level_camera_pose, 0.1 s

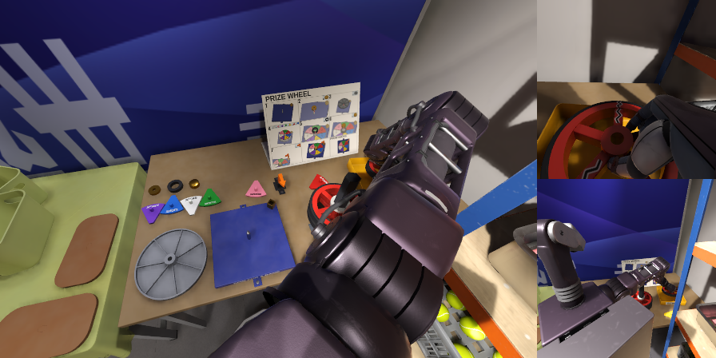R 453 551 506, 18 89 41, 92 0 -39, 21, tips 12 16 104, 12 60 105, 5 37 53, -9 36 47, -18 35 43. Base. Head -48 50. Camera 638, 0 77 64, 100 0 0
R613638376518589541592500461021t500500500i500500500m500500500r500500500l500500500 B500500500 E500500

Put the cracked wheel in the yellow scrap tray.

R613644377518589542592500461005t501513497i502488497
